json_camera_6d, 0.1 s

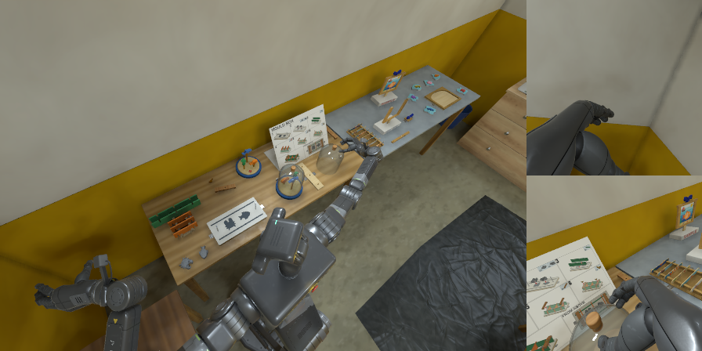R 469 -171 1505, -74 15 66, 32 -78 54, 50, tips 15 14 125, 24 79 125, 6 80 126, -10 40 66, -21 39 60. L -547 277 701, -67 -20 71, 72 -37 58, 96, tips 15 12 123, 21 -106 124, 4 -106 125, -13 -107 122, -28 -104 102. Base. Camera 2139, 3 -56 -83
{"right": {"position": [0.469, -0.171, 1.505], "rotation": [-0.591, -0.609, -0.529, 0.323, -0.780, 0.537], "gripper": 0.050, "thumb": [0.015, 0.014, 0.125], "index": [0.024, 0.079, 0.125], "middle": [0.006, 0.080, 0.126], "ring": [-0.010, 0.040, 0.066], "little": [-0.021, 0.039, 0.060]}, "left": {"position": [-0.547, 0.277, 0.701], "rotation": [-0.147, -0.908, -0.393, 0.724, -0.370, 0.583], "gripper": 0.096, "thumb": [0.015, 0.012, 0.123], "index": [0.021, -0.106, 0.124], "middle": [0.004, -0.106, 0.125], "ring": [-0.013, -0.107, 0.122], "little": [-0.028, -0.104, 0.102]}, "base": [0.000, 0.000, 0.000]}

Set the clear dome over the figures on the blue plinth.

{"right": {"position": [0.449, -0.171, 1.516], "rotation": [-0.589, -0.609, -0.531, 0.324, -0.780, 0.536], "gripper": 0.050, "thumb": [0.015, 0.015, 0.124], "index": [0.024, 0.079, 0.125], "middle": [0.006, 0.079, 0.125], "ring": [-0.010, 0.040, 0.066], "little": [-0.021, 0.039, 0.060]}, "left": {"position": [-0.547, 0.277, 0.701], "rotation": [-0.147, -0.908, -0.393, 0.723, -0.370, 0.583], "gripper": 0.096, "thumb": [0.015, 0.012, 0.123], "index": [0.021, -0.106, 0.124], "middle": [0.004, -0.106, 0.125], "ring": [-0.013, -0.107, 0.122], "little": [-0.028, -0.104, 0.102]}, "base": [0.000, 0.000, 0.000]}
